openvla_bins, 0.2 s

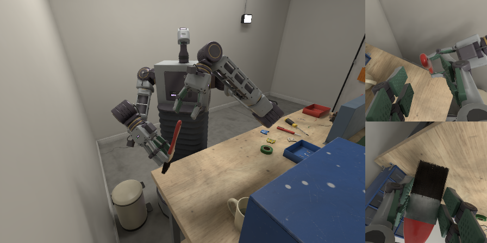R -70 130 635, 69 73 -3, 33 -27 90, 50. L 11 -39 596, -39 92 -8, -91 -36 23, 56. Camera 591, -3 -89 -46

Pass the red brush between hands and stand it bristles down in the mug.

128 128 128 128 128 128 85 126 132 128 128 128 128 127
